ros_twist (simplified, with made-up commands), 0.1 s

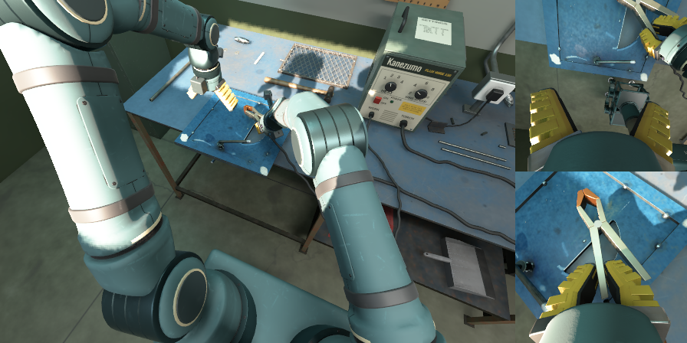R 644 258 935, 36 44 -82, 78 -63 0, 7. L 524 371 1104, 0 0 -100, 0 -100 0, 87. Camera 74 30 1570, 50 23 -83, 41 -91 0

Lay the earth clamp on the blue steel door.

right_twist: {linear: {x: -0.013, y: 0.031, z: -0.079}, angular: {x: 0.00, y: 0.00, z: 0.00}}
right_gripper: {position: 0.002}
left_twist: {linear: {x: -0.001, y: 0.001, z: 0.000}, angular: {x: 0.00, y: 0.00, z: 0.00}}
left_gripper: {position: 0.087}
